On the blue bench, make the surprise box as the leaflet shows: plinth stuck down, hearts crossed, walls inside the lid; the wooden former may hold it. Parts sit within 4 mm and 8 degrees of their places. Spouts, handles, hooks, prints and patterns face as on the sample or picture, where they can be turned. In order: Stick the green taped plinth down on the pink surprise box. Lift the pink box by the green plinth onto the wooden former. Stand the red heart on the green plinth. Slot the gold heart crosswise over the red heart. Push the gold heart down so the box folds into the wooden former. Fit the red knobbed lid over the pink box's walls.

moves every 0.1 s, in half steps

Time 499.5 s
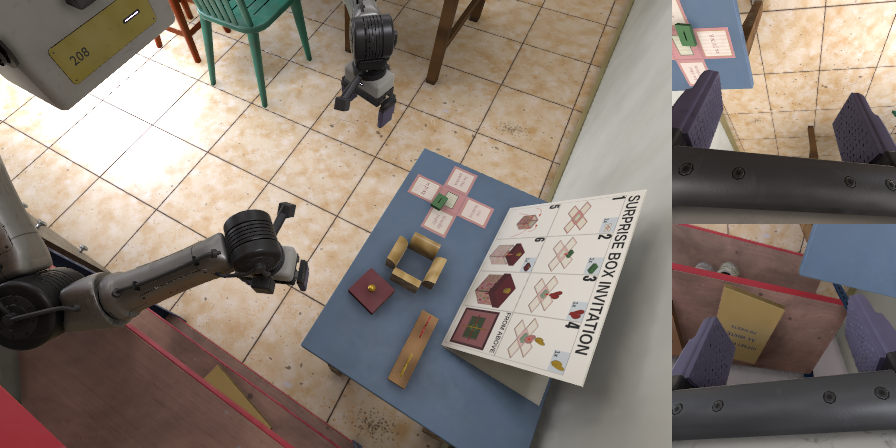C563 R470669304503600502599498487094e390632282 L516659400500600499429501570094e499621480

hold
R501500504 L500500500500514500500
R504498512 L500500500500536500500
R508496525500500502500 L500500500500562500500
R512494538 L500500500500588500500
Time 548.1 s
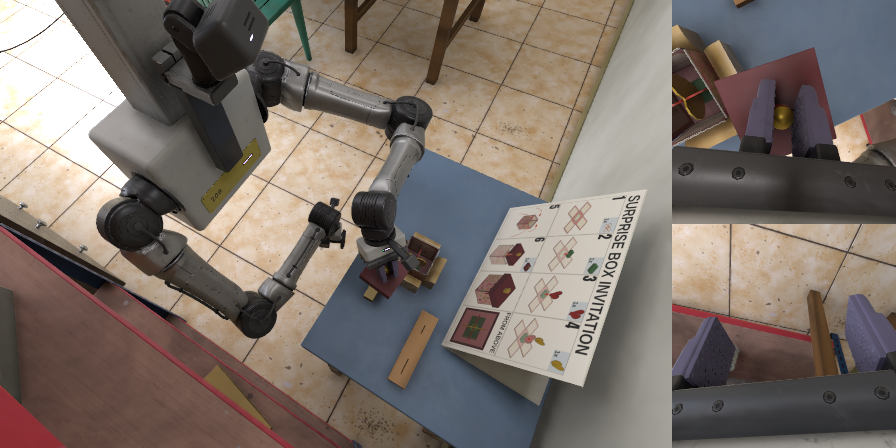C563 R486777371497600502599503490094e440738303 L528702318521587455409500459018e544682415

L584496551502486500500
L581500547500488500500
L567504539500490500500
L552504530500492500500
L529504517500494500500
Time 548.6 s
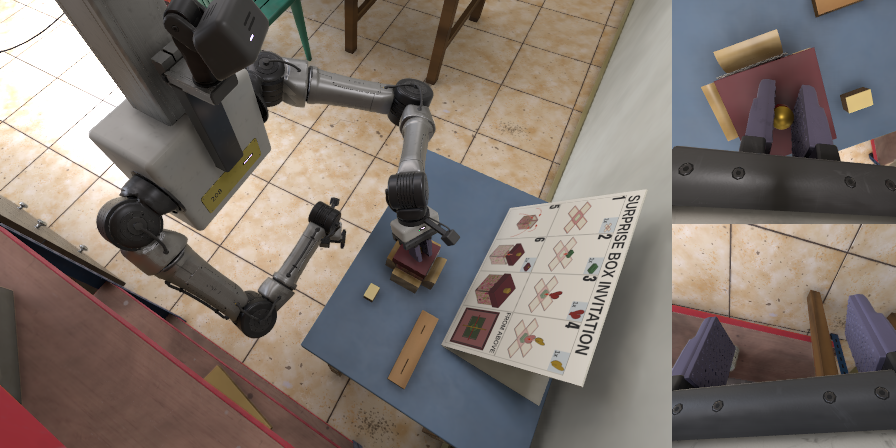C563 R486777371497600502599503490094e440738303 L548702330525587458414500449018e546681428

L513506508
hold
hold
L500500500
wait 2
L500502500
L500504500
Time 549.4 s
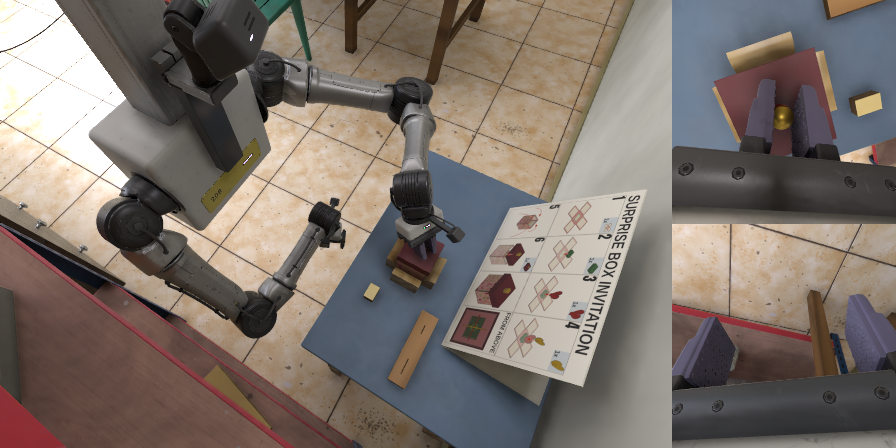C563 R486777371497600502599503490094e440738303 L550703331525587458414500448018e546682429

L498510502
L498514502
L500520500
L500524500
L500524500500500498500
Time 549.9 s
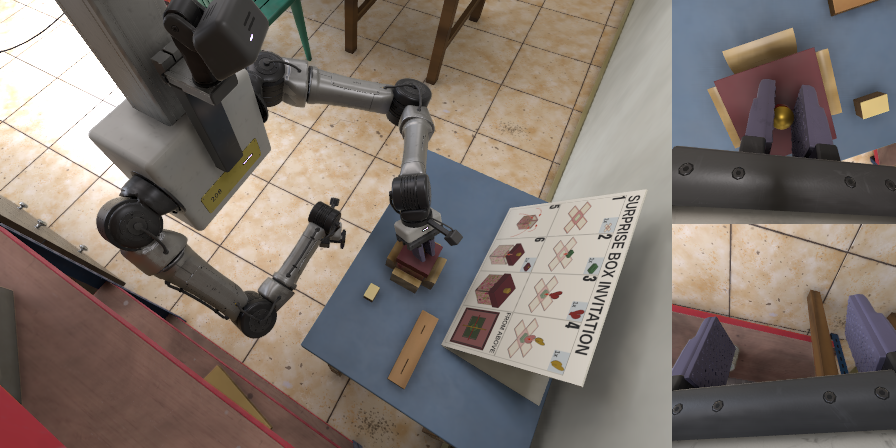C563 R486777371497600502599503490094e440738303 L549708331525587458414500448018e545684430

L500522500
L500516500
L500510500
hold
L500510500500500500500
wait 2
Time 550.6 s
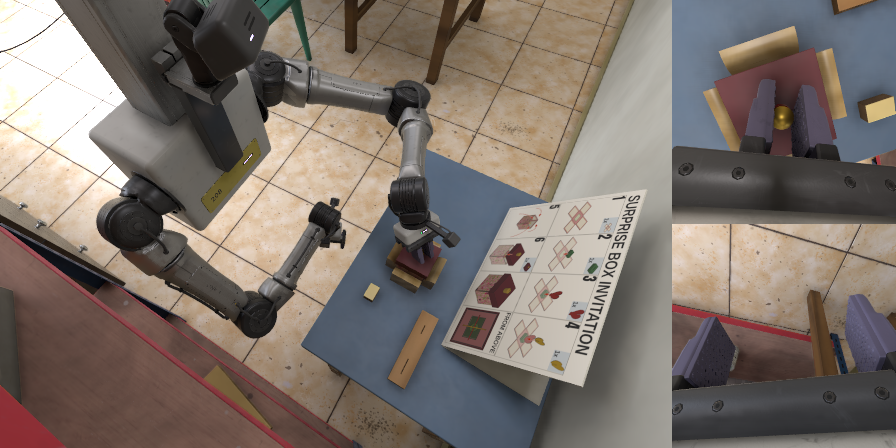C563 R486777371497600502599503490094e440738303 L549710331526587457414500448018e545685431

L500504500
L500502500500500500517
L500500500
hold
hold
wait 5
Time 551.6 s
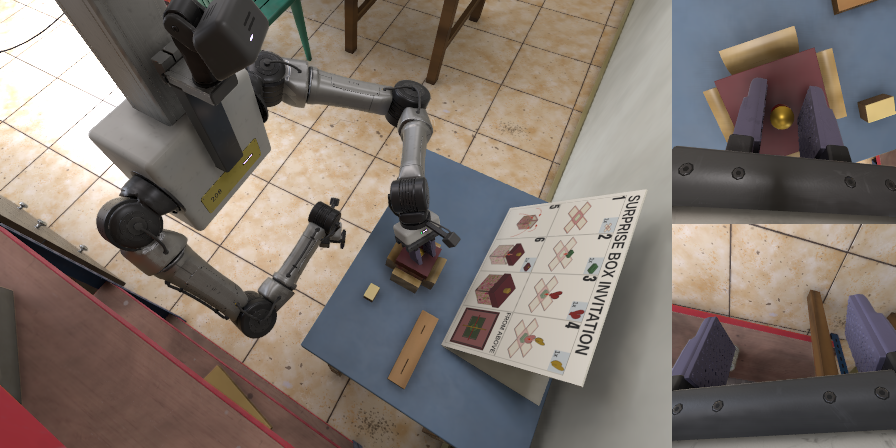C563 R486777371497600502599503490094e440738303 L549710331526587457414500448033e545685431

hold
hold
L498492502
L497480505
L492460513
L486442525500500500540
